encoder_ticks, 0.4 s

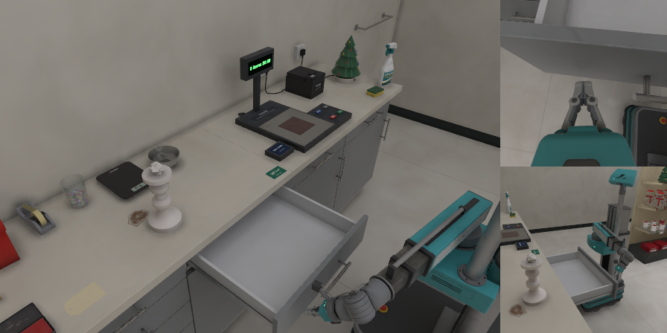R joints -79 70 70 -45 -75 75, 307 631 59, 72 12 -69, 17 -99 0, 0. Torso joints 454. Camera -4 1283 1130, 53 -62 -58, -76 -65 0
1148,70,70,1539,1191,2904,0,454

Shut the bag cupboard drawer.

1146,69,69,1530,1192,2908,0,407
